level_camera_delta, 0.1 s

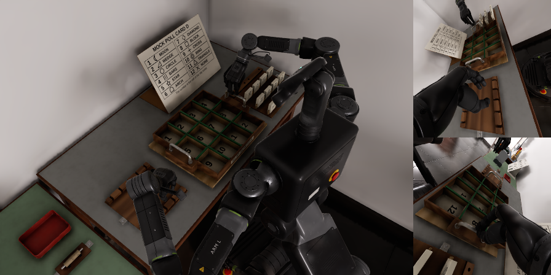R 135 1024 1115, 0 100 0, -61 0 -79, 0, tips 14 40 124, 23 50 126, 6 56 125, -10 41 63, -22 40 57. L -125 985 578, 0 100 0, -28 0 -96, 30, tips 15 -25 124, 24 -70 125, 7 -69 125, -10 -41 66, -22 -39 60. Base. Camera 1150, 0 77 64, 100 -1 0

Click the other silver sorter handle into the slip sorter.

R500500499500500500518t501491500i500510500m500508501r500500501l500500501 L500500499500500500501t500501500i500500500m500500500r500500499l500500500 B500500500
